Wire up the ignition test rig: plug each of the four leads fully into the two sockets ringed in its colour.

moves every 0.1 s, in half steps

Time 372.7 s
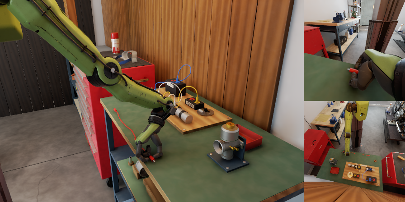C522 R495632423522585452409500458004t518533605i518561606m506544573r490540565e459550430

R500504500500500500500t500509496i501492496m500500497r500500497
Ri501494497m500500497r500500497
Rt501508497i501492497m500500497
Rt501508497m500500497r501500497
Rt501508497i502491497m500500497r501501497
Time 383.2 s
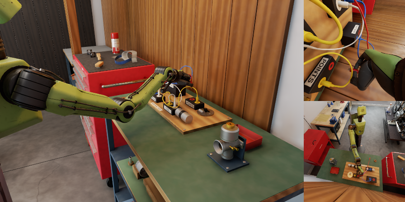C522 R550602541589545507492499600000t517537606i518558608m506545563r489543555e465597461

R512574493t501507497i501492496
R505558496t501504498i501495497
R502534499
Ri501495498
R498502501
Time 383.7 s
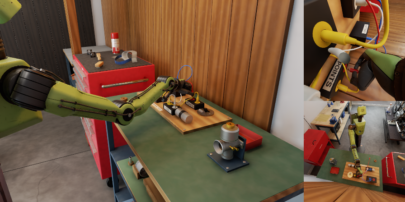C522 R552612540588546506493500600000t517536606i518558608m506545563r489543555e465599460

hold
hold
hold
hold
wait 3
R500500503
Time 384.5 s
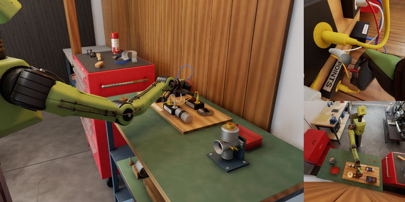C522 R551612541588546506493500600000t517536606i518558608m506545563r489543555e465599460

hold
hold
hold
R499502498502502506500
R499506498506506511500
R499508498
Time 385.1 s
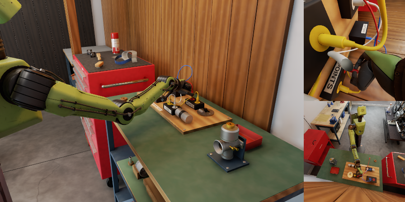C522 R551613541586550506495497600000t517536606i518558608m506545563r489543555e465599460

R499508498503502503500
R500508500
R500508500
R500510500
R500512500
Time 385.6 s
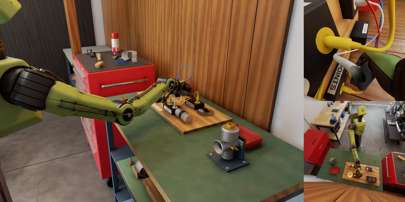C522 R551614540586550506495496600000t517536606i518558608m506545563r489543555e465599460

Rt501506498i501494497
R500508500498500501500t501507497i501493496
R500508500t502508497i502492496
Rt502509496i502491495
Rt502510495i502490495
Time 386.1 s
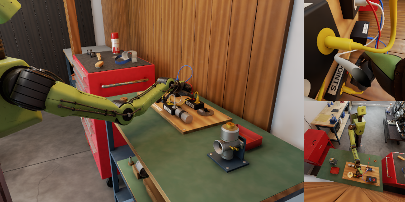C522 R551615541586550506495496600000t516537606i519558608m506545563r489543555e465599460

Rt503511494i502489494
hold
Rt503516491i502485490m500500501r500500501
R500512497t504523485i503478484
R500516497t504523484
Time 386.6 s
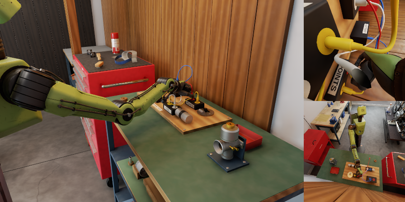C522 R551615541586550506495496600000t516537606i519558608m506545563r489543556e465599460

R500518497t505523484i504477483
R500522500m500500499
R500526500
R502530499
R502534499
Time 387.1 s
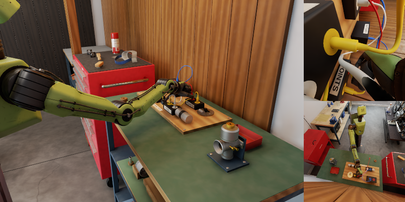C522 R551616540587550506495495600000t515538605i518559608m506545563r489543556e465600460

R502538499
R502542499
R502544499
R502546499
R500540497
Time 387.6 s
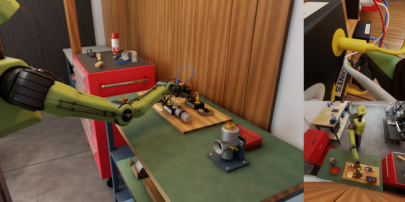C522 R551617540587549507495495600000t513538605i518559608m506545562r489543556e464600460

hold
R502538499
R502530499
R502524499t507521486i505478484m500500501
R500516500t506513493i503486491m500499504r501498503
R500510500t505500500i501498497m500500507r501497507
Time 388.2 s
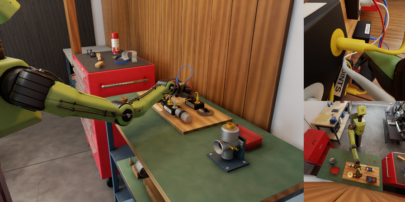C522 R551617540586550506495496600000t513538605i518558608m506545564r489543557e464600460

R500504500t504493503i499504500m500499509r500499506
R500498500t504492502i499506500m500500506r500499506
R500494500t503492502i499506501r500500504
R501490502t503494499i500503500m500500502r500499503
Ri500501500
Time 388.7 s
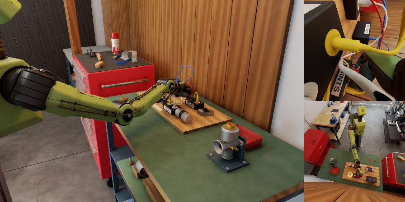C522 R551616541586551506495497600011t518529607i518565608m506544572r490540565e465600460

R500498500i500499500m500499502
Rt501500500
Rt500501500
hold
Rt499500501i500501500
R486492499500498500500
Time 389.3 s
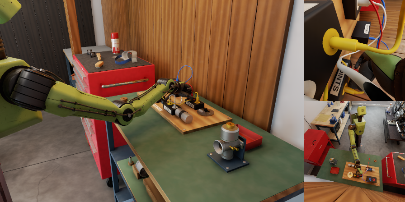C522 R551616541586551506495497600010t519529606i518564608m506543574r490540566e465600460

R467478498
R453458503497496505500t499500500
R447442505492496509500
R450426502486496514500
R454420494483498520500
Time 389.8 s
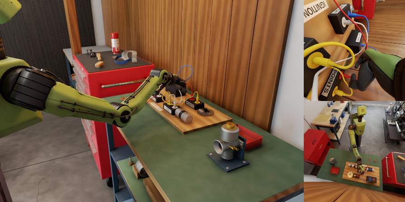C522 R540605541582556506492502600011t517529607i518565608m506543574r490540566e462601462

R471426465487506519500
R488446432496514514500
R509474407505522506500
R525494399510524500500
R528510399512524495500
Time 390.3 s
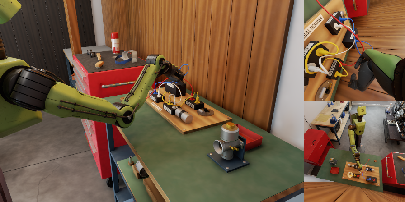C522 R538594523577564495504503600011t517529607i518565608m506543574r490540566e465603456

R524516407512522493500
R516518422511518494500
R509518435509514495500
R504514461
hold
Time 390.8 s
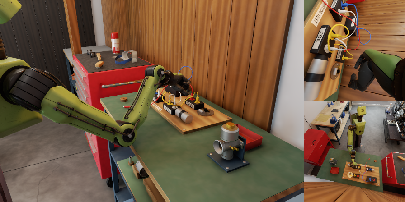C522 R541598505579561490518494598011t517529607i518565608m506543574r490540566e467613440

hold
R500498500500500500500
hold
R487486497504502505500
R472470497506506511500
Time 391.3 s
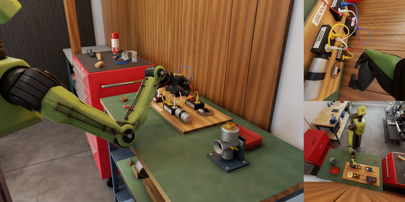C522 R540597504578562489519493598011t517529607i518565608m506543574r490540566e467613440

R456464500510508518500
R447470502509508524500
R451482504506508523500
R463490505505506519500
R478498505503504513500
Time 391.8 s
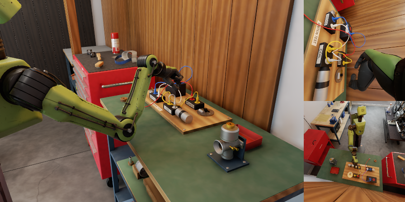C522 R528591505565575490527490596011t517529607i518565608m506543574r490540566e467610446

hold
hold
R500500500
hold
B500500508
B500500523
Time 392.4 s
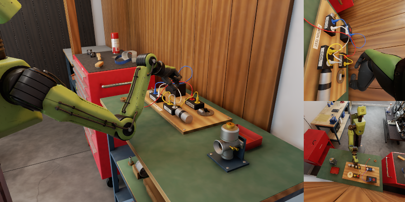C522 R527591506563577490527490596011t517529607i518565608m506543574r490540566e466609448

B500500542
R498500504 B500500557
B500500564
B500500564
B499500556
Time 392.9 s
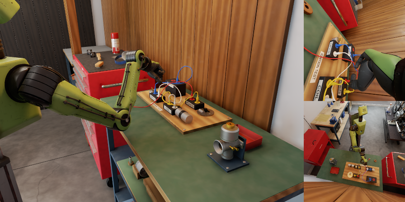C522 R507591536564577502508490599011t517529607i518565608m506543574r490540566e459609467

B499500543
B499500524
hold
R502500499
hold
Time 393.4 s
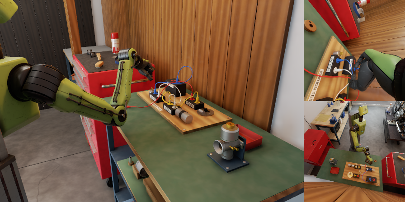C522 R497591547564577507500490600011t517529607i518565608m506543574r490540566e455609474

hold
hold
R483514496501500502500
R465528490502498506500
R450542487502500514500
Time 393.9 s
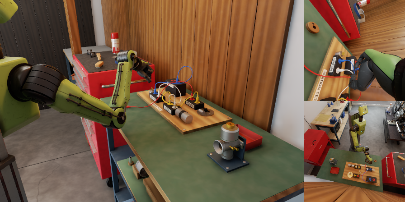C522 R494594545563578508500489599011t517529607i518565608m506543574r490540566e453612472

R444550486499504521500
R443558485497510528500
R446560485497512531500
R451558488497514531500
R454558491496516532500
